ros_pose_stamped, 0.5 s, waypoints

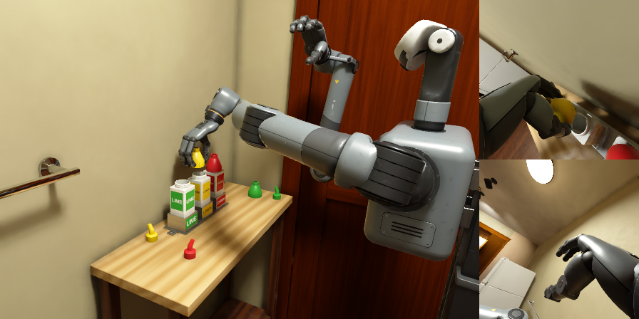R 368 -41 573, -4 95 -32, 12 32 94, 68, tips 17 4 124, 27 89 125, 6 89 125, -16 89 121. L 687 30 207, -1 0 -100, -32 -95 0, 50, tips 16 -12 124, 26 -79 125, 6 -79 125, -15 -71 121. Base. Camera 17 837 521, 51 -82 -28, -84 -54 4
right_pose: {position: {x: 0.3676, y: -0.0408, z: 0.5727}, orientation: {x: -0.035, y: -0.812, z: -0.581, w: 0.051}}
right_gripper: {position: 0.0684}
right_thumb: {thumb_x: 0.0167, thumb_y: 0.0043, thumb_z: 0.1236}
right_index: {index_x: 0.0274, index_y: 0.0889, index_z: 0.1247}
right_middle: {middle_x: 0.0056, middle_y: 0.0893, middle_z: 0.1248}
right_ring: {ring_x: -0.0163, ring_y: 0.0887, ring_z: 0.1212}
left_pose: {position: {x: 0.6873, y: 0.0300, z: 0.2067}, orientation: {x: 0.987, y: -0.162, z: -0.005, w: 0.002}}
left_gripper: {position: 0.0498}
left_thumb: {thumb_x: 0.0161, thumb_y: -0.0124, thumb_z: 0.1237}
left_index: {index_x: 0.0264, index_y: -0.0787, index_z: 0.1249}
left_middle: {middle_x: 0.0056, middle_y: -0.0786, middle_z: 0.1251}
left_ring: {ring_x: -0.0148, ring_y: -0.0713, ring_z: 0.1210}
base: {forward: 0.0000, left: 0.0000, turn_left: 0.000}

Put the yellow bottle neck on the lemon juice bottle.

right_pose: {position: {x: 0.3675, y: -0.0400, z: 0.5725}, orientation: {x: -0.035, y: -0.812, z: -0.581, w: 0.051}}
right_gripper: {position: 0.0689}
right_thumb: {thumb_x: 0.0169, thumb_y: 0.0038, thumb_z: 0.1236}
right_index: {index_x: 0.0278, index_y: 0.0883, index_z: 0.1247}
right_middle: {middle_x: 0.0056, middle_y: 0.0890, middle_z: 0.1248}
right_ring: {ring_x: -0.0168, ring_y: 0.0888, ring_z: 0.1212}
left_pose: {position: {x: 0.6894, y: 0.0057, z: 0.1790}, orientation: {x: 0.990, y: -0.140, z: -0.005, w: 0.002}}
left_gripper: {position: 0.0349}
left_thumb: {thumb_x: 0.0180, thumb_y: -0.0284, thumb_z: 0.1217}
left_index: {index_x: 0.0255, index_y: -0.0692, index_z: 0.1237}
left_middle: {middle_x: 0.0056, middle_y: -0.0723, middle_z: 0.1239}
left_ring: {ring_x: -0.0151, ring_y: -0.0712, ring_z: 0.1211}
base: {forward: -0.0001, left: 0.0000, turn_left: 0.000}
